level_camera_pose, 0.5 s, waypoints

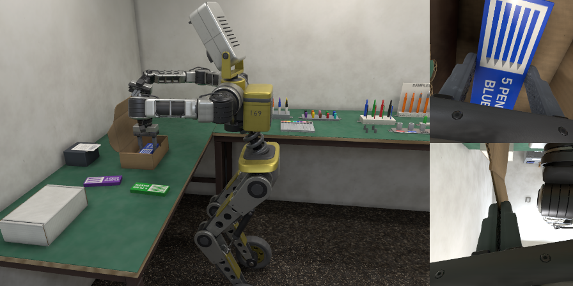R -412 400 1553, -25 33 -91, 95 25 -17, 2. L -339 620 1445, 0 100 0, -99 0 17, 57. Base. Camera 1432, -1 38 92, 100 3 0
R397600638475533409595525483002 L415655611500600500401500517057 B500500500

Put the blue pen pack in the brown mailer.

R397606638456520412558581490000 L415656611500600500401500517054
